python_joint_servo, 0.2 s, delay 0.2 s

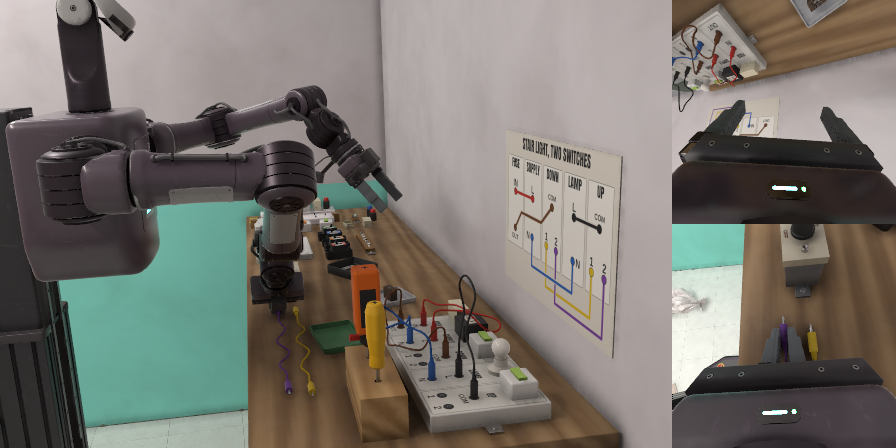R joints 90 2 -125 97 -11 -6 -91, 355 215 16, -1 70 -72, 100 2 0, 10. L joints 93 58 -80 105 -62 -9 107, 611 184 250, 59 -31 -74, 46 89 0, 110. Torso joints 694. Base. Camera 337 -1224 546, 11 97 -23, 99 -12 -5
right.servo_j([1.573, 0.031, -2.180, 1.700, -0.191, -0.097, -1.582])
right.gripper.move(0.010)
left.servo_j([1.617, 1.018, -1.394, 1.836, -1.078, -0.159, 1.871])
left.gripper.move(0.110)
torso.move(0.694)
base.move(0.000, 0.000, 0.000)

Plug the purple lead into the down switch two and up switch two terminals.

right.servo_j([1.631, 0.043, -2.166, 1.746, -0.204, -0.091, -1.539])
right.gripper.move(0.000)
left.servo_j([1.618, 1.018, -1.393, 1.837, -1.080, -0.159, 1.872])
